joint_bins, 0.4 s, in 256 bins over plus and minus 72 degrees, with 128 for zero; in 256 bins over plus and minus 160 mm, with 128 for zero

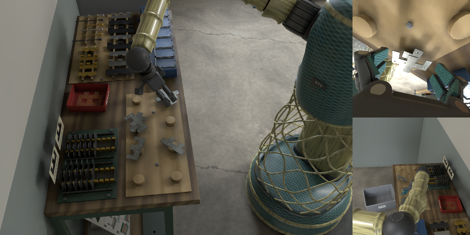R joints 124 56 46 103 -60 -90 -141, 637 -380 53, -40 3 -92, -7 -100 0, 106. Torso joints 558. Camera 1198 470 1038, -40 -54 -74, -80 60 -1

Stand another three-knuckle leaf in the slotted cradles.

126 128 127 128 127 130 126 242 128
